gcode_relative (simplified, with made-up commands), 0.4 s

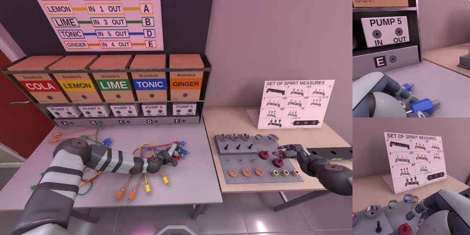R 407 -412 187, 52 37 -77, 58 -82 0, 16, tips 12 19 104, 13 60 106, 5 37 62, -8 34 56. L 500 -37 13, 13 -72 -68, -98 2 -20, 6, tips 15 -26 105, 13 -52 106, 5 -37 62, -8 -34 55. Base. Head 0 45. Camera 134 -2 650, 71 0 -71, 0 -100 0

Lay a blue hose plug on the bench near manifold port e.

T1 G91 G1 X0.0 Y0.0 Z0.0 A0.0 B0.0 C0.0 S16.1
T2 G91 G1 X-0.1 Y0.1 Z11.7 A0.0 B0.0 C0.0 S0.0
T2 M100 (thumb) 0.1 2.8 1.7
T2 M100 (index) -0.6 -2.6 2.1
T2 M100 (middle) 0.0 -0.1 -2.8
T2 M100 (ring) 0.0 0.0 -2.6
